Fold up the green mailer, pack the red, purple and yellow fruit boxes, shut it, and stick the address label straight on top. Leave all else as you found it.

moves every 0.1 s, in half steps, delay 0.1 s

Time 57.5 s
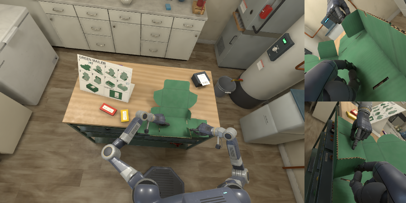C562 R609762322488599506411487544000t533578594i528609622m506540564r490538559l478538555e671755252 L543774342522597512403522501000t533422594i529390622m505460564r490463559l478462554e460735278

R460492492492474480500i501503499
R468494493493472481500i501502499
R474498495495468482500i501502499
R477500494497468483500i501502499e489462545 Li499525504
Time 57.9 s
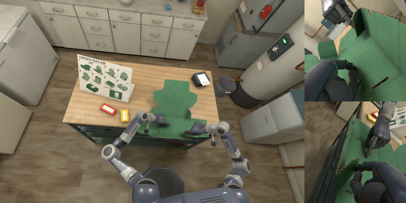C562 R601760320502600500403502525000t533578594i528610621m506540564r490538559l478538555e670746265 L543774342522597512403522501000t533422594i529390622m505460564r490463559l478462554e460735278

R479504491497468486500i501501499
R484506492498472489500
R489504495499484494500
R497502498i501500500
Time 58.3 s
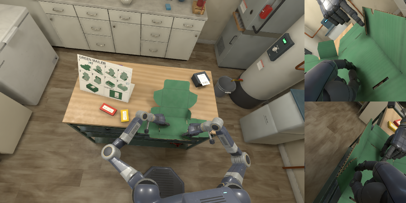C562 R598761319512599500401512504000t533578594i529611621m506540564r490538559l478538555e667740274 L543774342522597512403522501000t533422594i529390621m505460564r490463559l478462554e460735278

R503500499500506500500i501500500
R509498501501514506500
R514496504502524508500i500499501
R518494505502532511500 Li500526505
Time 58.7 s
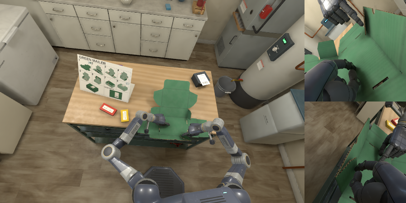C562 R599761319510600499401510510000t533578594i529611621m506540564r490538559l478538555e668741273 L543775342522597512403522501000t533422594i529390621m505460564r490463559l478462554e460735278

R522496507504532515500i500498501
R524500507505530518500e516532451
R529506507507530519500e512538443
R533510508507526522500e505546436 Li500526506
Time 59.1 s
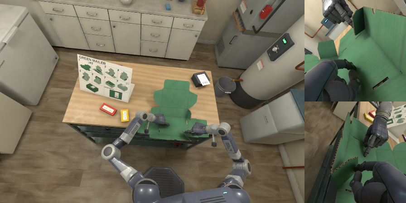C562 R603760320498600501406498534000t533578594i529609622m506540564r490538559l478538555e671746264 L543774342522597512403522501000t533422594i529390621m505460564r490463559l478462554e460735278

R540512508508520520500e499544437
R550512507509514516500i500501500e499536444
R563510503505510511500
R570504506503504507500
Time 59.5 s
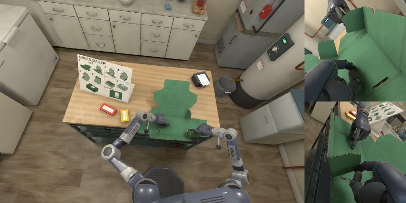C562 R613763322484598509413482546000t533578594i529610622m506540564r490538559l478538555e672756250 L543774342522597512403522501000t533422594i529390621m505460564r490463559l478462554e460735278

R568488524503492509500
R551474539506484516500
R507470533506482523500
R466472523503484528500
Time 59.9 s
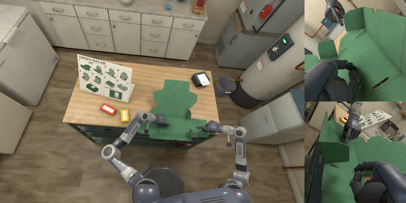C562 R625759328474596510413472540000t533578594i529610622m506540564r490538559l478538555e673755249 L543774342522597512403522501000t533422594i529390622m505460564r490463559l478462554e460735278

R446472517500486532500
R440472515501488534500e476512525
R436474513501488534500e474514521 Li499525505
R445478511502490530500e474514521
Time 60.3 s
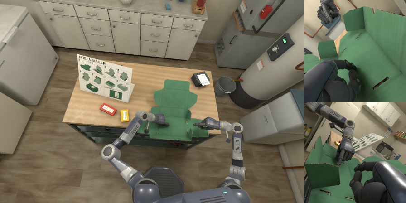C562 R612753331450586507419450530000t533578594i529610622m506540564r490538559l478538555e669756255 L543774342522597512403522501000t533422594i529390622m505460564r490463559l478462554e460735278

R469488506501494517500
R490498501
hold
hold
Ri500500499 Li499525504
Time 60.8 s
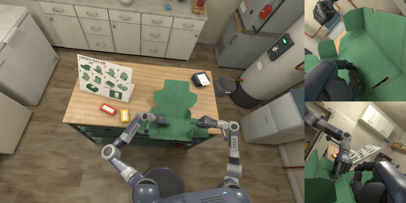C562 R606750332441580505423442527000t533578594i529610622m506540564r490538559l478538555e665758258 L543774342522597512403522501000t533422594i529390622m505460564r490463559l478462554e460735278

Rt506504500i499506497m500498509r500500502
Rt516510496i499517490m499510541r500499523l500498509
Rt520517489i498527481m499558561r497528557l496508535
Rt516520482i498522484m498606532r493585551l486548548 Li500526505
Rt508517481m500601493r493605513l480579524
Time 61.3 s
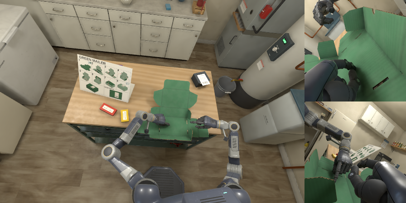C562 R606750332441580505423442527000t549587591i528627611m505551610r490537588l480536569e665758258 L543774342522597512403522501000t533422594i528390621m505460564r490463559l478462554e460735278

Rt500510488i500508492r496576481l485573494
Rt498505494r499530480l496540481
Rt499501500i500503496m500505495r499509491l501513489
R497502505496500502500t500501499l501505496
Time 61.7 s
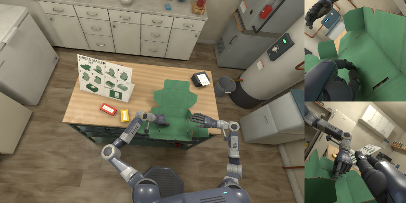C562 R606750332441580505423442527028t556604573i527643598m504651604r483642601l459618590e665758258 L543774342522597512403522501000t533422594i529391621m505460564r490463559l478462554e460735278

R488510518482500502500t500500501
R480518530469500503500l500501499
R475522534465502505500
R475522534465502505500t501499501 Li499526506
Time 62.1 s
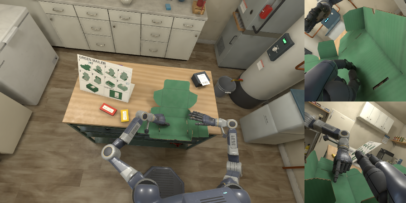C562 R604752336439579495424444534029t556604574i527643597m504654602r482645597l460623586e664756262 L543774342522597512403522501000t533422594i529390621m505460564r490463559l478462554e460735278

R476520532463502504500l500499500
R480520530466502504500t500500501l500499500
R483526525473502504500l500499500
R486528517482500502500t500500499l499504495e489488519
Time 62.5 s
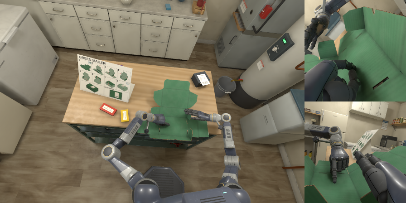C562 R599757342436573475427453549030t557603574i527643597m504654602r482645597l461619590e660752271 L543774342522597512403522501000t533422594i529390622m505460564r490463559l478462554e460735278

R492528504496500502500t499501500
R496528492510500499500
R496524478523500498500l499502497
R493522467528500497500t501500500
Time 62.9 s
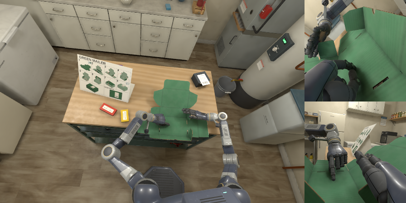C562 R597762344435571472428453551030t556604574i527643597m504654602r482645597l461623585e658752272 L543774342522597512403522501000t533422594i529390622m505460564r490463559l478462554e460735278

R495520458524500497500t501500500
R494520455516500498500l499497502 Li500526505
R493520457t501500500l498497502
R492524461t499500500l498496502
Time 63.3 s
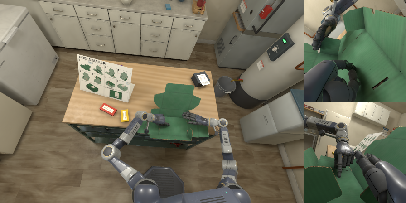C562 R596764336435575487428445541030t557604574i527643597m504654602r482645597l462625584e659761262 L543774342522597512403522501000t533422594i528390622m505460564r490463559l478462554e460735278

R493528467t499500500l497498499
R493528474t499500500l496498500e499514476
R497518486t498501500l496498501
R499512494t498501500l496497504 Li500525504
